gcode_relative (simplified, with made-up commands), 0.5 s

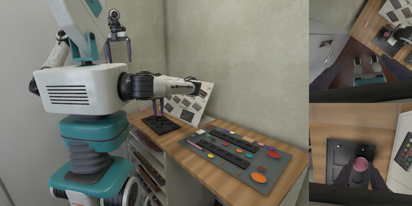R 485 -188 51, 0 0 -100, 69 -72 0, 44. L 439 37 436, 0 0 -100, 0 -100 0, 128. Base. Camera -470 -430 480, 91 26 -33, 25 -97 -7

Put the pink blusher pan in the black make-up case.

T1 G91 G1 X-0.6 Y1.2 Z-14.0 A0.0 B0.0 C0.0 S36.0
